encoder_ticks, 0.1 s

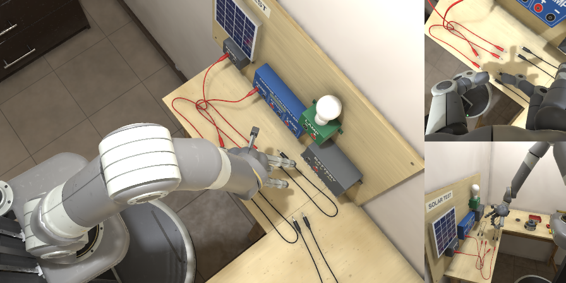R joints 21 29 5 129 54 25 -29, 526 -27 145, 27 30 -91, 64 -76 -6, 22, tips 0 -24 158, 30 125 157, 0 22 160, -30 125 157. Torso joints 844. Base. Camera 272 -275 1388, 15 26 -95, 85 -52 0
2285,2381,2110,3516,2667,2336,1718,22,0,-24,158,30,125,157,0,22,160,-30,125,157,844,0,0,2048

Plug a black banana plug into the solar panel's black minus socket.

2404,2418,2164,3521,2732,2381,1483,22,0,-24,158,30,125,157,0,22,160,-30,125,157,844,0,0,2048
